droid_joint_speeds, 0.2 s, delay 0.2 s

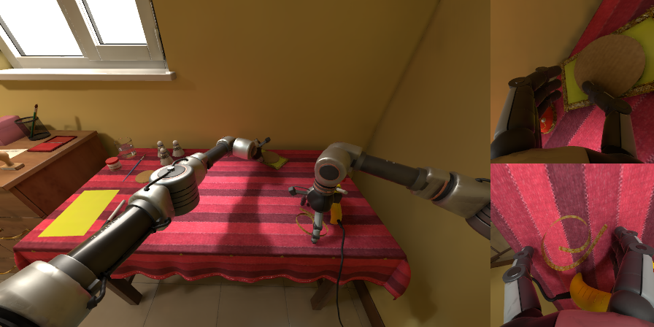R joints 79 48 -82 105 -97 92 -114, 493 -224 20, 0 0 -100, 99 -17 0, 126, tips 0 -73 145, 23 71 147, 0 71 147, -23 71 147. L joints 79 -9 -87 15 -100 24 -135, 891 -62 41, 77 -32 -55, -63 -46 -62, 32, tips 0 25 144, 23 -25 146, 0 -25 147, -23 -25 147. Torso joints 526. Base. Camera 136 1 521, 80 1 -59, 1 -100 0

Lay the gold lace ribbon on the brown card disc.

[-0.01, 0.00, 0.00, 0.00, 0.00, 0.00, 0.00, 0.23, 0.000, 0.018, 0.001, 0.000, -0.031, 0.001, 0.000, -0.031, 0.001, 0.000, -0.031, 0.001, 0.00, 0.00, 0.00, -0.01, 0.00, 0.00, -0.01, 0.67, 0.000, 0.005, 0.004, 0.000, 0.000, 0.000, 0.000, 0.000, 0.000, 0.000, 0.000, 0.000, 0.000, 0.000, 0.000, 0.00]
